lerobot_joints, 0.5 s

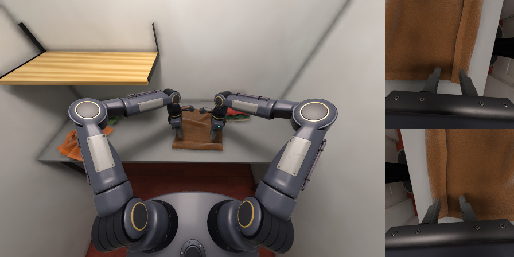R joints 20 51 47 89 -43 75 -46, 470 -111 869, -20 14 -97, 98 -1 -21, 38. L joints 14 56 48 84 -46 78 -43, 485 70 869, -21 -14 -97, -98 1 21, 38. Torso joints 461. Base. Head 0 52. Camera 49 0 1468, 61 0 -79, 0 -100 0
{"right_j1.pos": 19.6, "right_j2.pos": 50.9, "right_j3.pos": 46.8, "right_j4.pos": 89.5, "right_j5.pos": -43.2, "right_j6.pos": 74.7, "right_j7.pos": -46.5, "right_grip.pos": 35, "left_j1.pos": 14.3, "left_j2.pos": 56.4, "left_j3.pos": 48.4, "left_j4.pos": 83.7, "left_j5.pos": -45.7, "left_j6.pos": 77.6, "left_j7.pos": -43.5, "left_grip.pos": 35, "t1.pos": 461.2, "forward.pos": 0.0, "left.pos": 0.0, "turn_left.pos": 0.0, "pan.pos": 0.0, "tilt.pos": 52.0}

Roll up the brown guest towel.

{"right_j1.pos": 26.2, "right_j2.pos": 39.4, "right_j3.pos": 49.2, "right_j4.pos": 111.1, "right_j5.pos": -54.5, "right_j6.pos": 50.5, "right_j7.pos": -37.1, "right_grip.pos": 37, "left_j1.pos": 19.6, "left_j2.pos": 43.8, "left_j3.pos": 49.0, "left_j4.pos": 107.7, "left_j5.pos": -57.1, "left_j6.pos": 52.8, "left_j7.pos": -32.1, "left_grip.pos": 38, "t1.pos": 461.2, "forward.pos": 0.0, "left.pos": -0.1, "turn_left.pos": 0.0, "pan.pos": 0.1, "tilt.pos": 51.9}
